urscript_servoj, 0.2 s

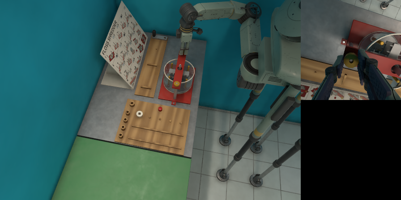R joints 89 102 -68 119 -68 103 -161, 569 -176 964, 0 0 -100, -28 96 0, 27. Torso joints 609. Base. Camera 534 832 2009, 11 -52 -84, -98 -21 0
servoj([1.5491, 1.7835, -1.1798, 2.0738, -1.1879, 1.8000, -2.8162])
rq_move(197)
set_torso([0.609])
set_base([0.000, 0.000, 0.0000])

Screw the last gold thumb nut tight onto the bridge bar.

servoj([1.5503, 1.7787, -1.1841, 2.0786, -1.1921, 1.7961, -2.8152])
rq_move(217)
